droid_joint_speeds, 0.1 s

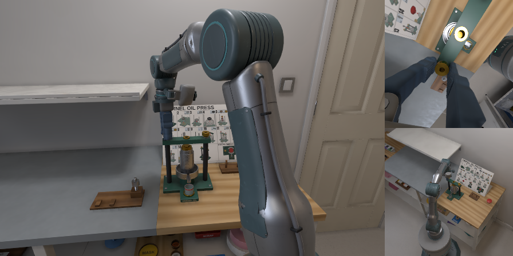R joints -23 16 87 0 76 -81, 518 200 228, 1 0 -100, -97 -23 0, 28. Torso joints 71. Base. Camera -180 167 515, 93 -8 -35, -9 -100 -1

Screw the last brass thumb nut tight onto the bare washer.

[-0.04, 0.02, -0.02, 0.01, -0.02, 2.18, 0.79, 0.000, 0.000, 0.000, 0.00]
